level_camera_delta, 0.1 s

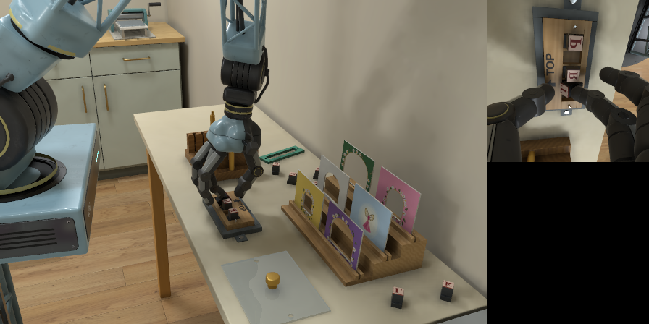R -32 519 948, -13 99 -5, -93 -14 -34, 22, tips 0 -31 176, 30 50 178, 0 14 178, -30 51 178. Camera 1378, 0 43 90, 100 -1 0

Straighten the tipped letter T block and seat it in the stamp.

R496503498500500500504t500500500i500500500m500504502r500500500
